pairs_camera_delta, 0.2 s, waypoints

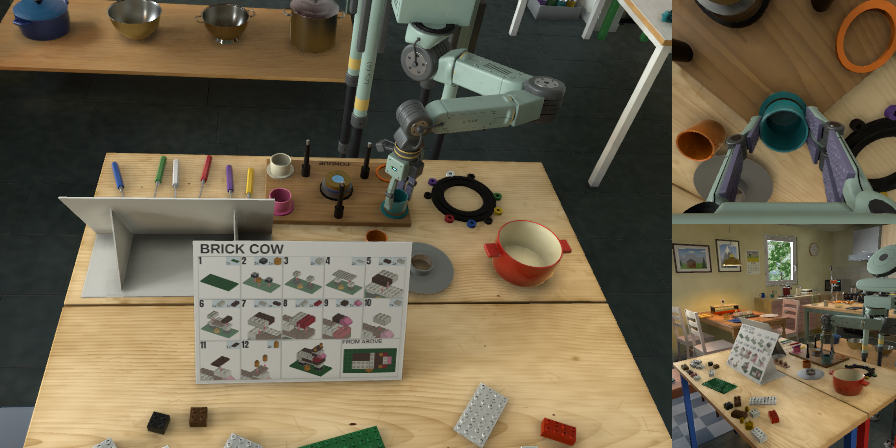R 157 -70 1604, -9 70 71, 66 -49 57, 54. Base. Camera 1139, 9 -70 -71

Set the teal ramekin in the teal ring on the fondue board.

position x=-1 y=+8 z=+8 rotation rx=-0.2 ry=-0.1 rz=+0.0 grip=-9 | base forward=+0 left=+0 turn_left=+0.0
